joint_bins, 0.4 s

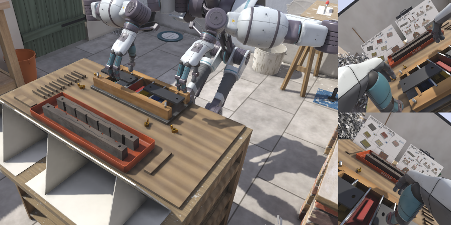R joints 121 41 -73 117 54 -91 70, 751 -68 947, 6 0 -100, 100 1 6, 71, tips 21 12 153, 30 103 155, 6 103 155. L joints -34 118 82 128 66 -76 69, 686 213 969, 5 0 -100, -100 -1 -5, 71, tips 21 -12 153, 30 -103 154, 6 -104 155. Torso joints 274. Base. Camera 1564 713 1571, -67 -44 -60, -58 81 4

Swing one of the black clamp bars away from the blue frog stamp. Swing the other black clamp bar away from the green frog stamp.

125 153 130 150 128 133 127 154 128 128 128 128 128 128 128 128 128 118 164 127 116 114 124 155 154 128 128 128 128 128 128 128 128 128 129 128 128 128
